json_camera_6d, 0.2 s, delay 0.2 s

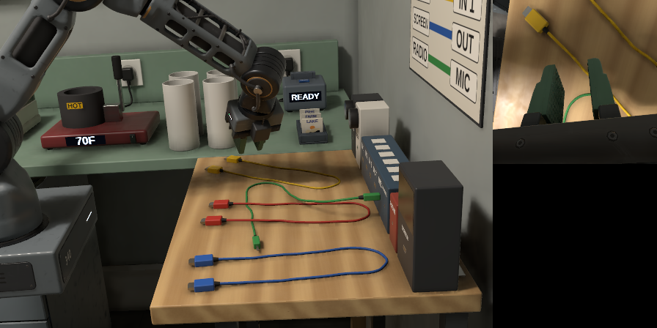R 4 -45 1213, -14 60 79, 93 -19 30, 28. Camera 442, -7 -94 -33
{"arm": {"position": [0.004, -0.045, 1.213], "rotation": [-0.329, -0.779, 0.534, 0.934, -0.186, 0.304], "gripper": 0.028}}

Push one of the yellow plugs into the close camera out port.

{"arm": {"position": [-0.026, -0.039, 1.256], "rotation": [-0.699, -0.659, 0.280, 0.592, -0.313, 0.743], "gripper": 0.028}}
